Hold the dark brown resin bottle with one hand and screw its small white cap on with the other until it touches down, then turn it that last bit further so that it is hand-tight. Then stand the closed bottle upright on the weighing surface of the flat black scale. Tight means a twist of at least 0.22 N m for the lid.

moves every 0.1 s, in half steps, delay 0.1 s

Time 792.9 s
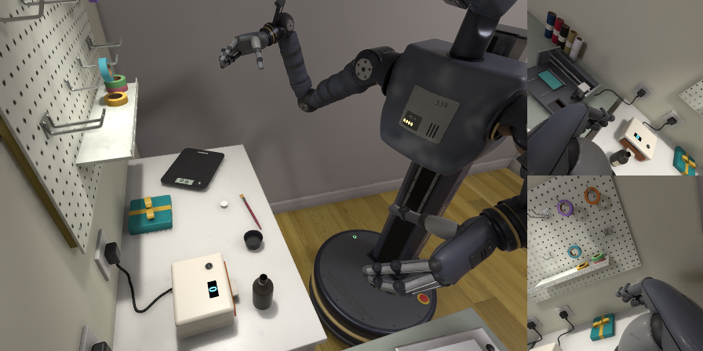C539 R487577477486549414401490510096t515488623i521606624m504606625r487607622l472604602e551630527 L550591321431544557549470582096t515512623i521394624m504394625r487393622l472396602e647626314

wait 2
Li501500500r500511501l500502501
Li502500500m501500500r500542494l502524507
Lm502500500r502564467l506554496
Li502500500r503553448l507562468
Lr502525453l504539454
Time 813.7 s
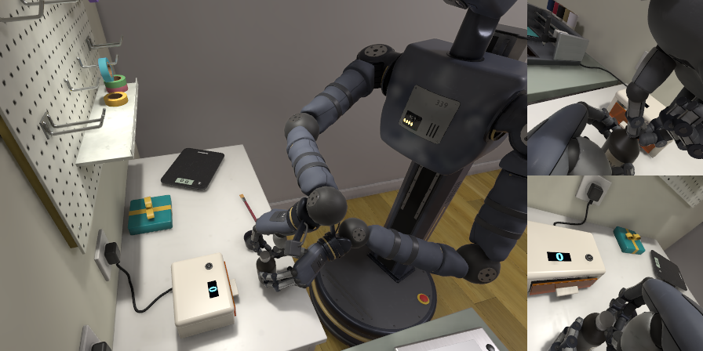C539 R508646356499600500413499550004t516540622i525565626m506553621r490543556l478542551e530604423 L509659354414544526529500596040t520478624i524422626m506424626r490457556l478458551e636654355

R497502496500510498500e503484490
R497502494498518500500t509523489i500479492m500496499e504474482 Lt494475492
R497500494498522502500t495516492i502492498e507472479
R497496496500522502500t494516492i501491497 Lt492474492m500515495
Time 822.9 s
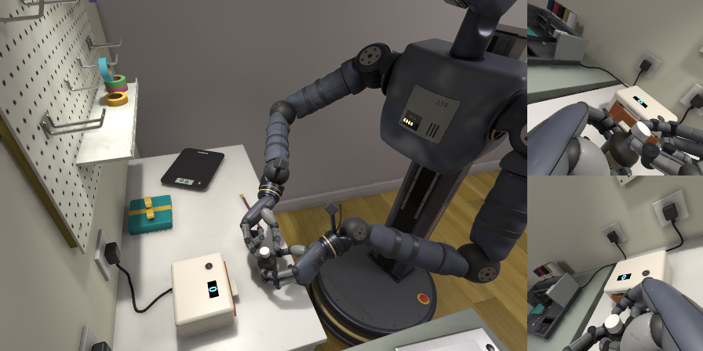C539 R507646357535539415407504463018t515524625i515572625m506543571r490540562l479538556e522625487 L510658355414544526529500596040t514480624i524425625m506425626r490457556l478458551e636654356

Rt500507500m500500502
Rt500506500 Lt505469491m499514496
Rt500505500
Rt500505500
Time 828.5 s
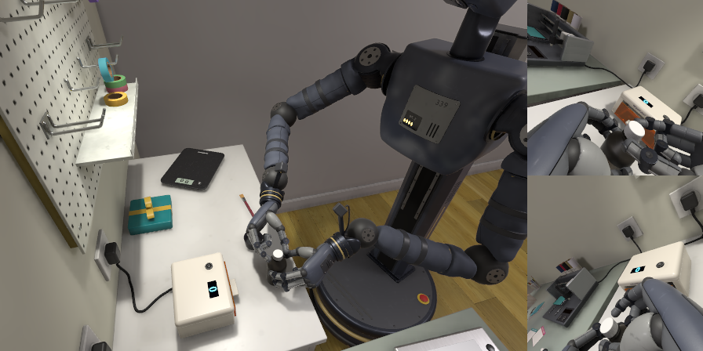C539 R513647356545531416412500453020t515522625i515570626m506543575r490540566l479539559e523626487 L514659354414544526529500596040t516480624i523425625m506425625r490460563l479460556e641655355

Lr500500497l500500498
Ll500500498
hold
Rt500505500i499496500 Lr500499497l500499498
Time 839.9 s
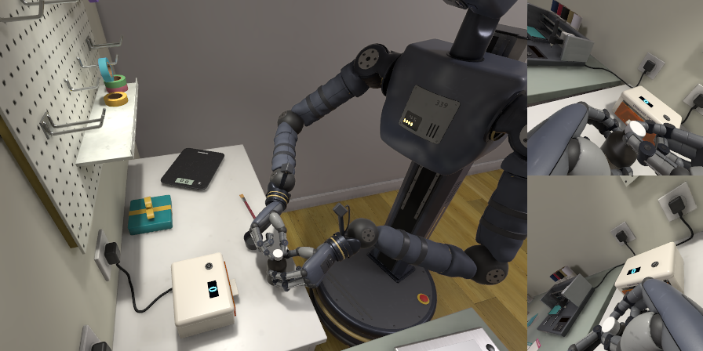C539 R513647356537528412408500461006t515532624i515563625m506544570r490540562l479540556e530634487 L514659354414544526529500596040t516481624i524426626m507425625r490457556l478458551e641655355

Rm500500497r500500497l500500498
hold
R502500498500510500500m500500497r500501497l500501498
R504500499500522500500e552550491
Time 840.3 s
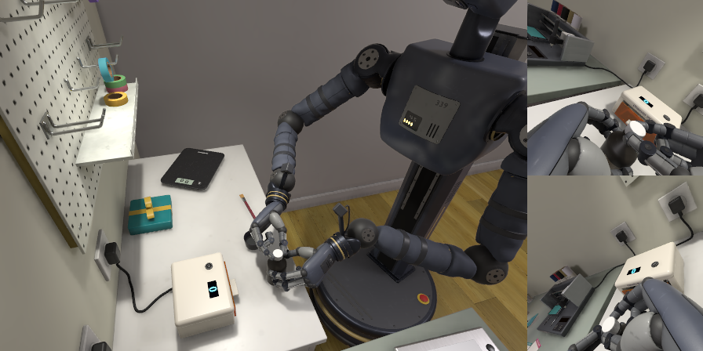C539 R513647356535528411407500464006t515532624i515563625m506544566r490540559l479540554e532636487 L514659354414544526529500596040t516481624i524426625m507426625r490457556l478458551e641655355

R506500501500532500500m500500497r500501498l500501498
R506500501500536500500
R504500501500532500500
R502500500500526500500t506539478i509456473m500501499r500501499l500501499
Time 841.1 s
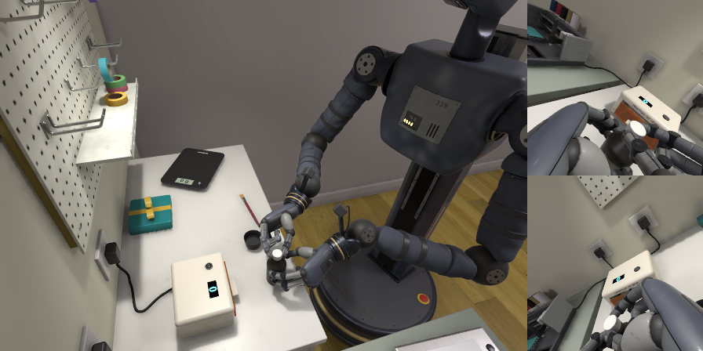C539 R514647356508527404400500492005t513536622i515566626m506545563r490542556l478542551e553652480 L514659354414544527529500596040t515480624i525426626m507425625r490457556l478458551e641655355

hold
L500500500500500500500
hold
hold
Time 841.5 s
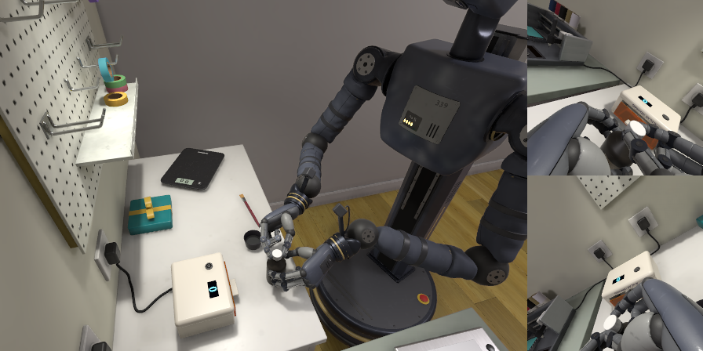C539 R514647356508527404400500492005t514536622i515566626m506545563r490543556l478542551e553652480 L514659354414544527530500595040t516480624i524426625m507425625r490457556l478458551e641655354

hold
Rt507534482i509455475 Lt503474494i498515497m499514496
Rt506530486i508459479 Lt501489498i499506499m499506499
Rt506526488i507462482 Lt500501500i500499500m500499500
Rt505524490i506464484 Lt500502500i500498500m500498500
Rt505523491i506466485 Lt500503500i500498500m500497500
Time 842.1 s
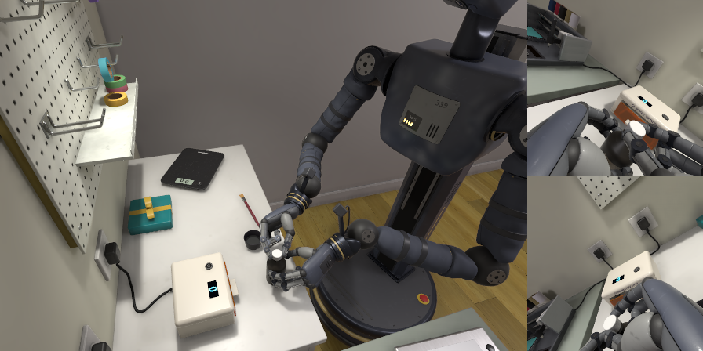C539 R514647356508527404400500492005t514535623i516566626m506545563r490543556l478542551e553652480 L514659354414544527530500595042t516481624i524424626m507424626r490457556l478458551e641655354

Ri505469486 Lt500503500i500497500m500497500
Ri505471487 Lt500510500i500491500m500491499r500502504l501502502
Ri505472488 Lt500514500i500487500m500488499r500501504l501502503
R500500500t504526490i505473488 Lt500511500r500502507l501502506
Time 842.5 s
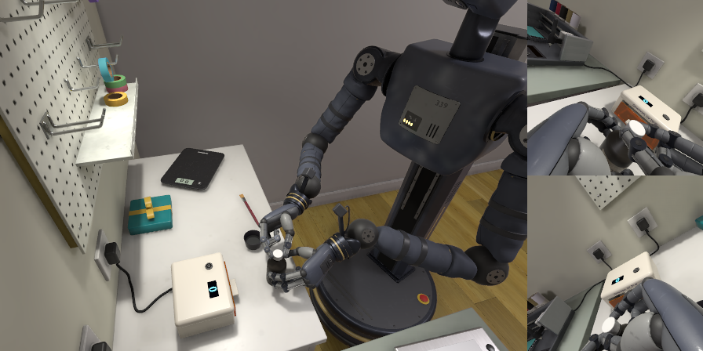C539 R514647356507528404400500493007t515531624i516563625m506545563r490543556l478542551e553652480 L514659354414544527530500596051t515486624i524420626m507419626r490457556l478459552e641655355

hold
Lr500500504
Lr500500502l500500502
Lr500500502l500500502
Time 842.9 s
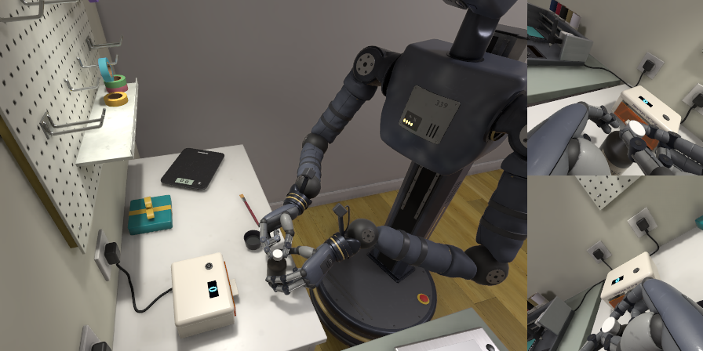C539 R513647356507528404400499493007t515531624i515563625m506545563r490543556l478542551e553652480 L514659354414544527529500596072t515497624i524410626m507410625r490459563l479461557e641655355

Rt503525491i505474489
Lr500500502
Lr500501501
hold
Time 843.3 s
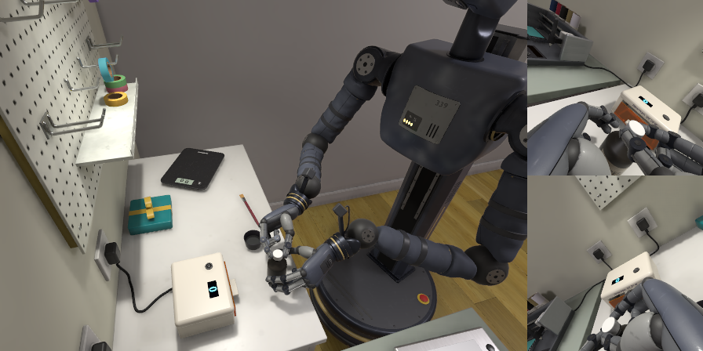C539 R513647356507528404400500493008t515531624i515563625m506545563r490543556l478542551e553652480 L514659354414544527529500596073t515497624i524410626m507410625r490459565l478461559e641655355

R500490500 L510494497
R500476500 L523488493500498500500
R500458502 L536478489
R499448506 L546468486
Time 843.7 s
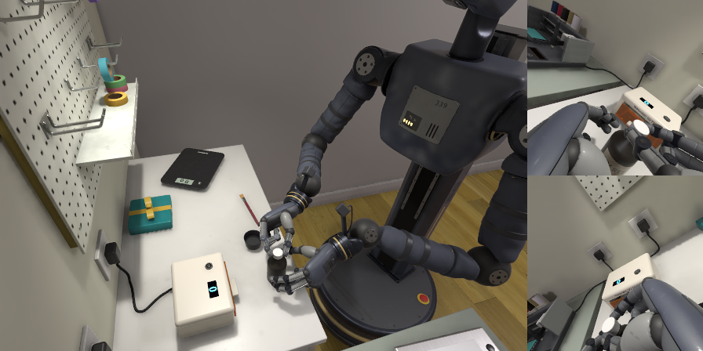C539 R513645356507528404400500493008t515531624i515563625m506545563r490543556l478542551e552652480 L517658354414544526529500596073t515497624i524410626m507410625r490460566l478461559e643655354

R489442519500504500500 L555462483
R479442538500506500500e469480522 L557462483e547486466
R466458560500512500500e476482543 L552464485
R455478579500516500500 L544470488
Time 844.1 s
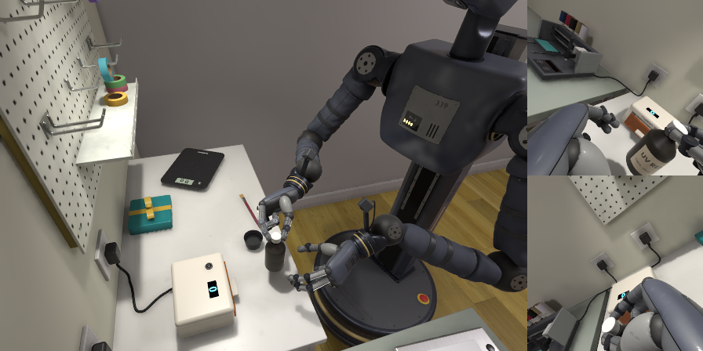C539 R511633360505528404400500495008t515531624i515563625m506545563r490543556l478542551e547649482 L528650350414544526528500596073t515497624i524410626m507410625r490460566l478461559e652653349

R450494586500520500500 L531476492
R450500586500522500500 L523484495
R451502584500522500500e516492559 L513492496
R451502584498522500500e513488558 L504496497
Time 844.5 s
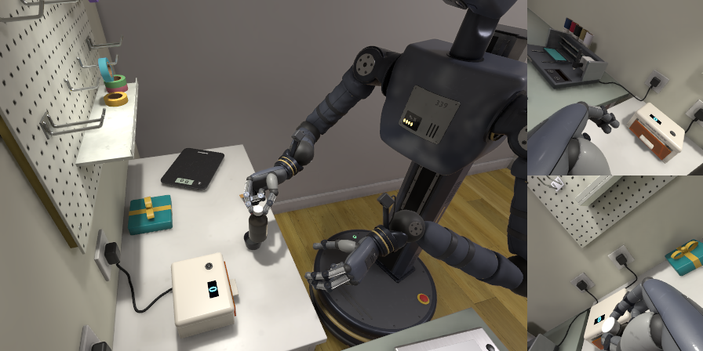C539 R499631380489528405401500511008t515531624i515563625m506545563r490543556l478542551e549646497 L536645348414544526529500596073t515497624i524410626m507410625r490460566l478461559e659651345

R450500586498522500500
R452502587500522500500
R450500586500522500500
R451500584500522500500e514484546
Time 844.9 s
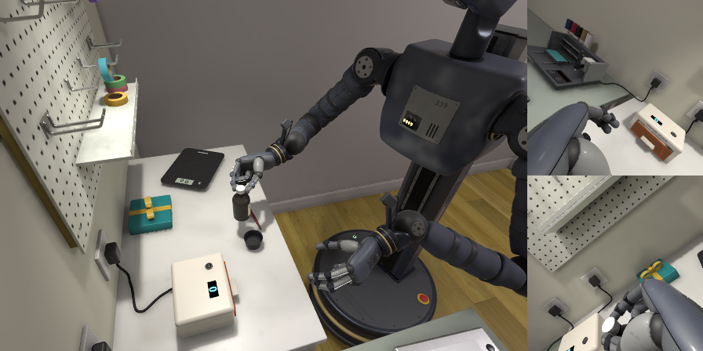C539 R488631399474528408404500527008t515531624i515563625m506545563r490543556l478542551e553644509 L536644348414544526529500596073t515497624i524410626m507410625r490460566l478461559e659651345

R451502584500522500500e512482546
R450502586500522500500e515484540
R450502586500522500500e515486536
R451500584500522500500e514486532
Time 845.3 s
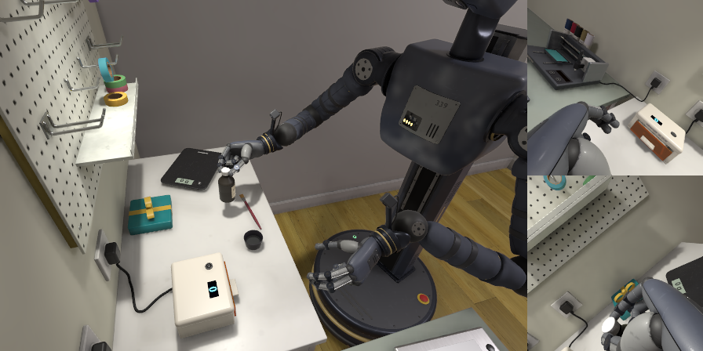C539 R476631418459527413409500542008t515531624i515563625m506545563r490543556l478542551e556640518 L536644348414544526529500596073t515497624i524410626m507410625r490460566l478461559e659651345

R451500584500522500500e512486528
R451502584500522500500e513488524
R451502584500522500500e512490520
R451500584500522500500e510490517
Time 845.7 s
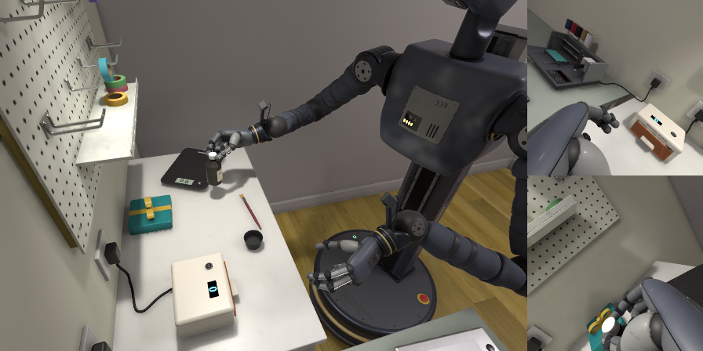C539 R466632435447527419416500555008t515531624i515563625m506545563r490543556l478542551e558638523 L536644348414544526529500596073t515497624i524410626m507410625r490460566l478461559e659651345

R451500582500522500500e506490515
R453502581500522500500t502525490e502492512
R456502577500518500500e503492510
R459504569500514500500e501490510
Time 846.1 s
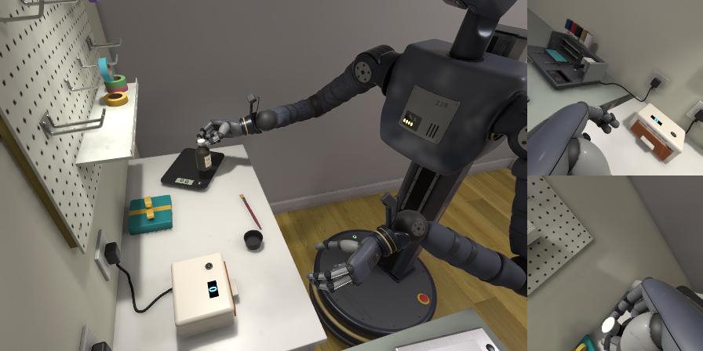C539 R455632453435527429426500567008t515531624i516563625m506545563r490543556l478542551e559635527 L536644348414544526529500596073t515497624i524410626m507410625r490460566l478461559e659651345

R464510560502510500500e501490510
R469518550e503494508
R479528536500502500500e508502501
R489534519e509510493
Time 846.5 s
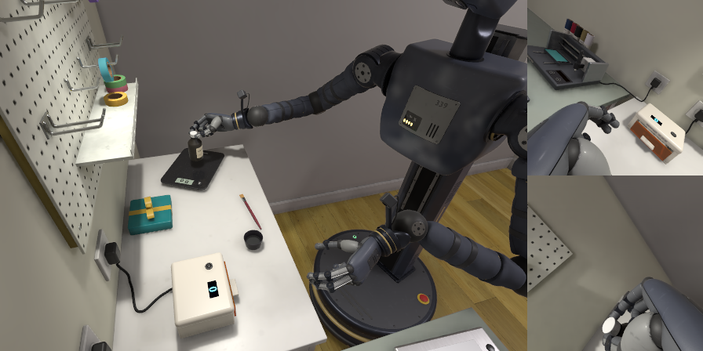C539 R446635468430528434431500572007t514531624i516563625m506545563r490543556l478542551e560633529 L536644348414544526529500596073t515497624i524410626m507410625r490460566l478461559e659651345

R497532508e509514489
R500524500e508514489
R500516498e505510493
R500510500e503506494
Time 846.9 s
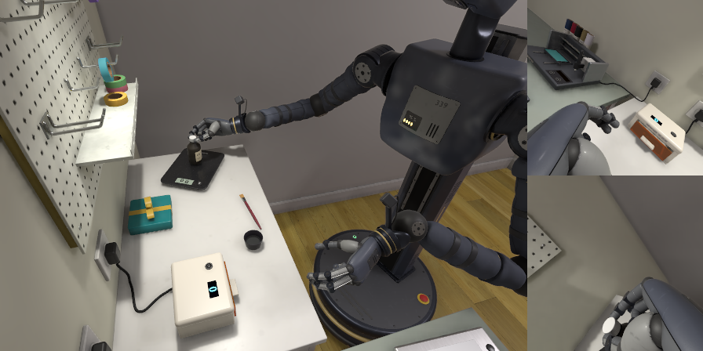C539 R445642470430528434431500573007t513531624i516563625m506545563r490543556l478542551e562636527 L536644348414544526529500596073t515497624i524410626m507410625r490460566l478461559e659651345

R500506500t505525491e503504496
R502504500e502502498
Re500502500
hold
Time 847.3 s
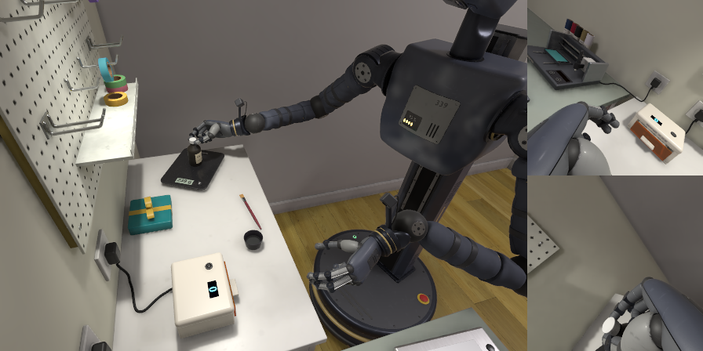C539 R445643470430528434431500573007t515531624i516563625m506545563r490543556l478542551e562637527 L536644348414544526529500596073t515497624i524410626m507410625r490460566l478461559e659651345

hold
hold
Rt503522492i504478491
R500502500t501509497i501490497
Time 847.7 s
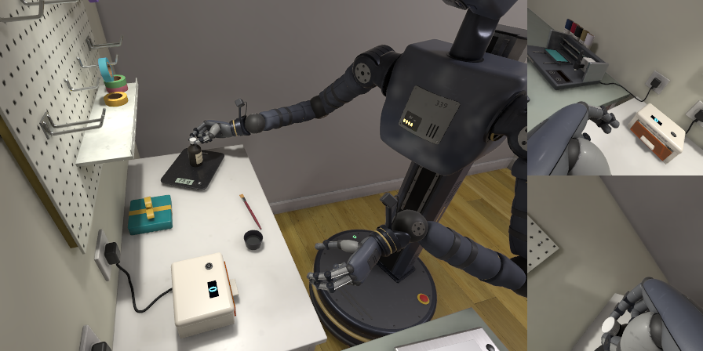C539 R445643470430528434431500573008t515531624i516563625m506545563r490543556l478542551e562637527 L536644348414544526529500596073t515497624i524410626m507410625r490460566l478461559e659651345

Rt500499500i499500500
Rt500498500i499502500
Rt500497500i500503500
Rt500497500i500504500
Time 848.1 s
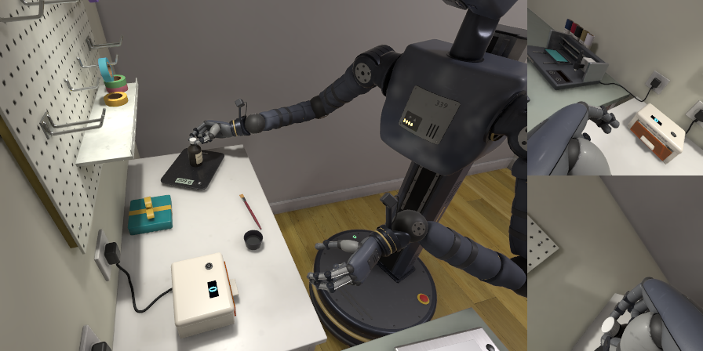C539 R445643470430528434431500573011t515529624i515564626m506545563r490543556l478542551e562637527 L536644348414544526529500596073t515497624i524410626m507410625r490460566l478461559e659651345

Rt500489500i500510500m500499504r500500503l501498502
Rt500483500i500517500m500498507r500499504l500499503
Rt500484500i500515500m500498508r500498507l501498505
Rm500500506l500499504
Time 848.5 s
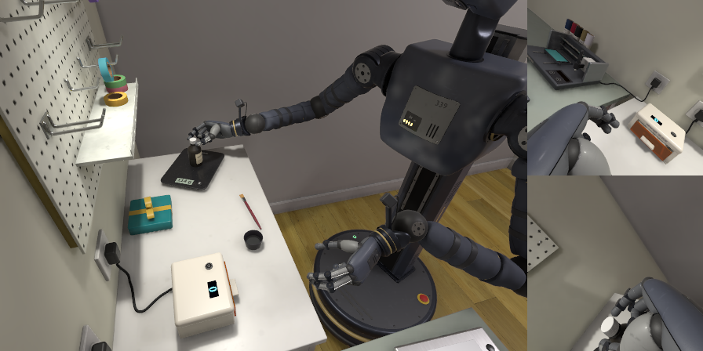C539 R445643470430528434431500573029t515516624i516578626m506543568r490542559l478541553e562637527 L536644348414544526529500596073t515497624i524410626m507410625r490460566l478461559e659651345

Rm500501505r500500504
Rr500500502l500500502
Rr500500502
Rl500500502
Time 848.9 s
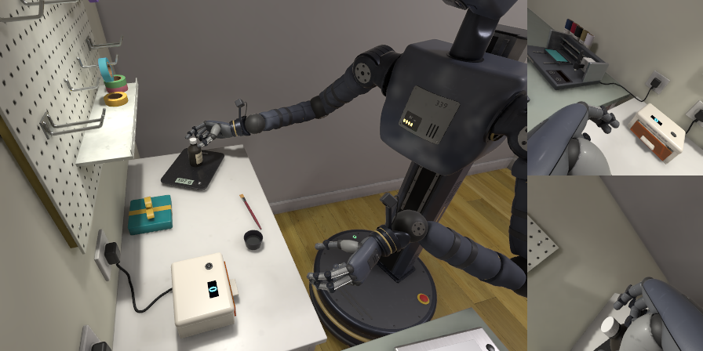C539 R445643470430528434431500573039t515509624i516584626m506543574r490541564l478540558e562637527 L536644348414544526529500596073t515497624i524410626m507410625r490460566l478461559e659651345

Rr500500502
hold
Rl501500501
R507494507
R516486514
R525472523504500497500e509466540
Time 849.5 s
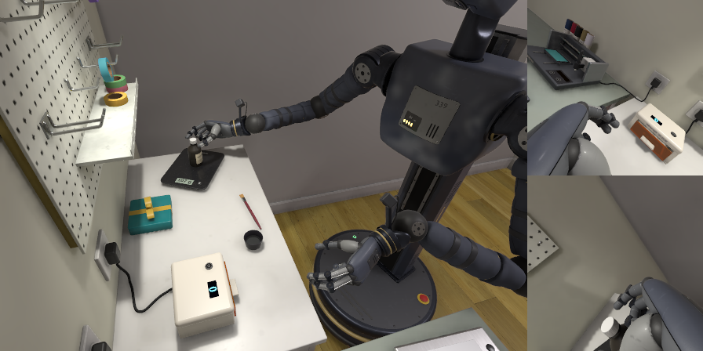C539 R446643471430528434431500573039t515509624i516584626m506544574r490541566l479540559e564636528 L536644348414544526529500596073t515497624i524410626m507410625r490460566l478461559e659651345

R530458530509500491500e502438559
R532444532514502484500e491412569
R532440530519500478500e481394568
R527444524521500479500
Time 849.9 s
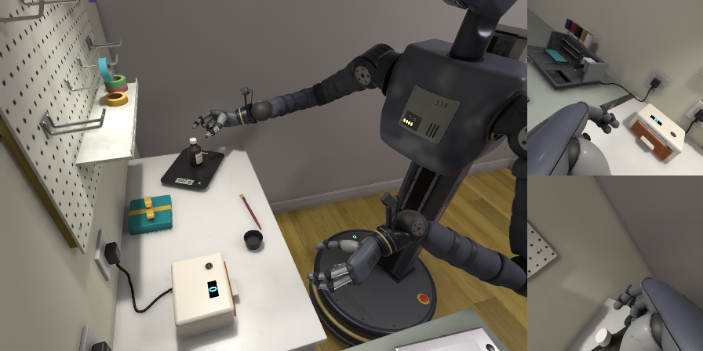C539 R453633477432539437432500573039t515509624i516584626m506544574r490541566l479540559e563618542 L536644348414544526529500596073t515497624i524410626m507410625r490460566l478461559e659651345

R522450517519500480500
R516460514514500484500
R513470512512500487500e492462513
R507484507e495476507
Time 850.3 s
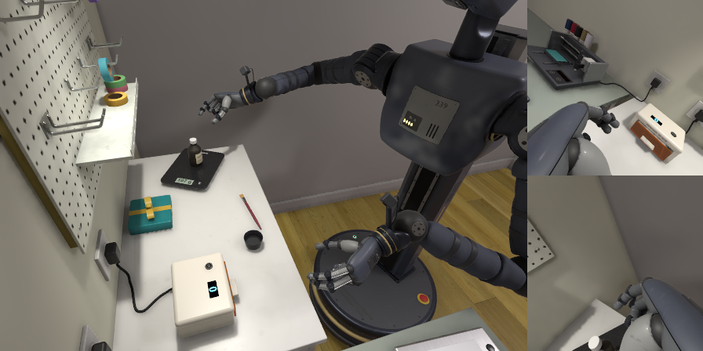C539 R457625481438554443432500573039t515509624i516584626m506544574r490541566l479540559e560608547 L536644348414544526529500596073t515497624i524410626m507410625r490460566l478461559e659651345

Re498492502
hold
hold
hold
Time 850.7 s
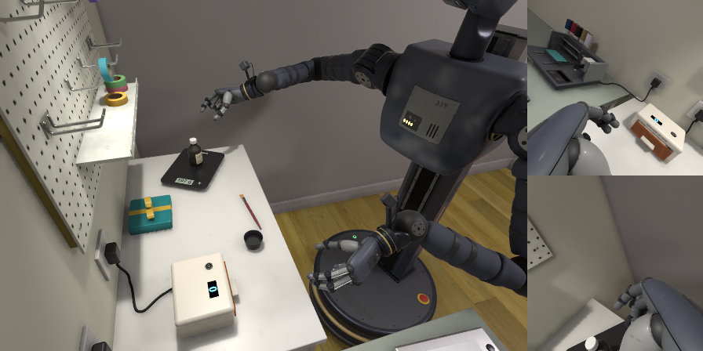C539 R458623482440557444432500573039t515509624i516584626m506544574r490541566l479540559e560605548 L536644348414544526529500596073t515497624i524410626m507410625r490460566l478461559e659651345

hold
hold
hold
hold
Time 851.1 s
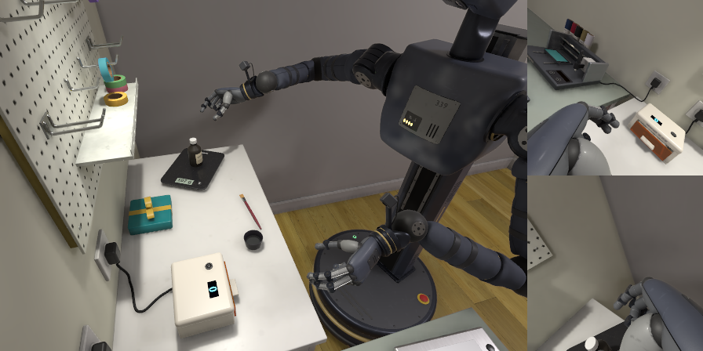C539 R458623482440557444432500573039t515509624i516584626m506544574r490541566l479540559e560605548 L536644348414544526529500596073t515497624i524410626m507410625r490460566l478461559e659651345

hold
hold
hold
hold
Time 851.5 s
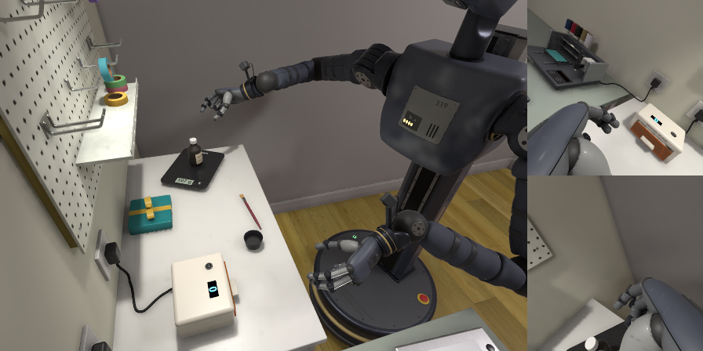C539 R458623482440557444432500573039t515509624i516584626m506544574r490541566l479540559e560605548 L536644348414544526529500596073t515497624i524410626m507410625r490460566l478461559e659651345

done
